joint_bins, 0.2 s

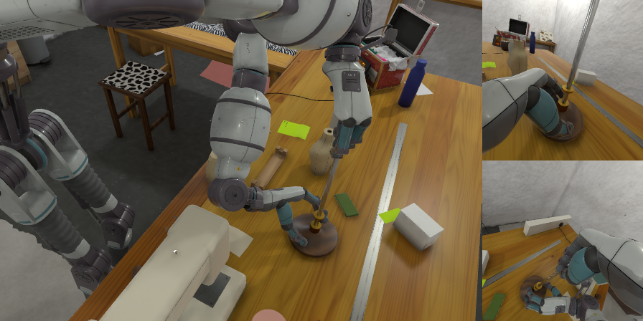R joints 122 7 -122 80 93 -95 143, 749 4 1110, 0 1 -100, 22 -98 -1, 0, tips 16 51 151, 30 56 151, 6 70 155. L joints 90 12 -130 91 16 -87 -172, 735 -6 819, 69 -25 -68, -48 -86 -16, 65, tips 21 -15 153, 30 -100 155, 6 -100 154. Torso joints 544. Base. Camera 657 -584 1602, -14 70 -70, 97 23 3

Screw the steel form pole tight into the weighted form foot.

118 119 130 96 157 104 171 0 128 128 128 128 128 128 128 128 128 127 128 128 128 128 128 129 144 128 128 128 128 128 128 128 128 128 129 128 128 128
